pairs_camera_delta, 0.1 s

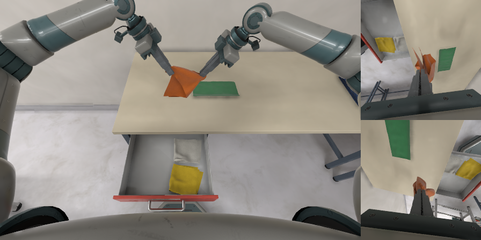R 99 -204 645, -50 38 78, -3 89 -45, 2. L -40 -198 605, 50 49 71, 0 -82 57, 3. Base. Head 0 55. Camera 1509, 0 -57 -82

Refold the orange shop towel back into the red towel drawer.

R: position x=+1 y=+0 z=+0 rotation rx=-0.1 ry=+0.0 rz=+0.0 grip=+22 | L: position x=-1 y=+0 z=+0 rotation rx=+0.0 ry=+0.2 rz=+0.0 grip=+3 | base forward=+0 left=+0 turn_left=+0.0
